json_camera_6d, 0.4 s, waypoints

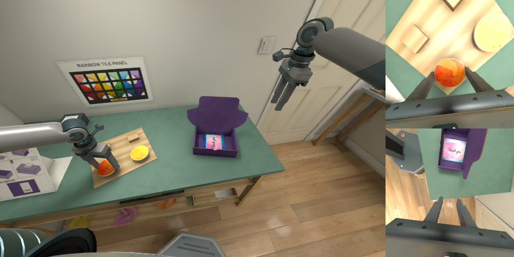R 364 -106 595, 0 70 71, 8 -71 70, 44. L -425 187 679, 0 70 72, 100 7 -6, 95. Base. Head 9 46. Camera 657, 0 -69 -72
{"right": {"position": [0.364, -0.106, 0.595], "rotation": [-0.997, -0.061, 0.056, 0.082, -0.712, 0.697], "gripper": 0.044}, "left": {"position": [-0.425, 0.187, 0.679], "rotation": [0.096, -0.714, 0.693, 0.995, 0.071, -0.064], "gripper": 0.095}, "base": [0.000, 0.000, 0.000], "head": [0.150, 0.800]}

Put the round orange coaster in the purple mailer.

{"right": {"position": [0.364, -0.106, 0.595], "rotation": [-0.996, -0.073, 0.058, 0.093, -0.716, 0.692], "gripper": 0.044}, "left": {"position": [-0.418, 0.171, 0.667], "rotation": [0.094, -0.714, 0.693, 0.996, 0.074, -0.058], "gripper": 0.085}, "base": [0.000, 0.000, 0.000], "head": [0.148, 0.800]}
